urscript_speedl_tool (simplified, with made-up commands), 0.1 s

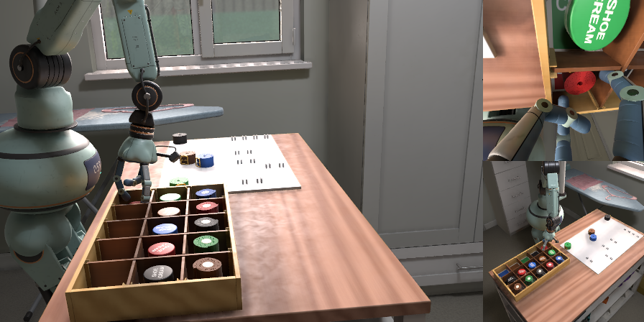R -293 423 1089, -23 96 -17, -38 -24 -89, 56, tips 0 28 103, 60 34 147, -9 5 147. Base. Camera 475, -1 30 95, 100 4 0

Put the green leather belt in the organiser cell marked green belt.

speedl(in_tool([-0.015, -0.041, -0.183, -0.03, 0.06, -0.21]), a=5)
rq_move(155)
set_thumb([0.000, 0.000, 0.000])
set_index([0.000, 0.000, 0.000])
set_middle([0.000, 0.000, 0.000])
set_base([0.000, 0.000, 0.00])
